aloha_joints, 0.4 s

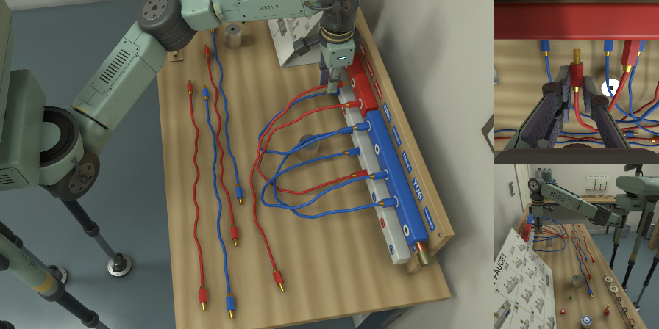R joints -50 109 75 71 -102 -105 -25, 807 120 162, 8 0 -100, -1 -100 -1, 14. Torso joints 585. Base. Camera 516 -519 935, 8 51 -86, 99 -16 0
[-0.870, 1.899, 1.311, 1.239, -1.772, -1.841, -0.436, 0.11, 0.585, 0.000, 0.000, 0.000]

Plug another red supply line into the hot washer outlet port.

[-0.855, 1.896, 1.316, 1.211, -1.772, -1.848, -0.424, 0.00, 0.585, 0.000, 0.000, 0.000]
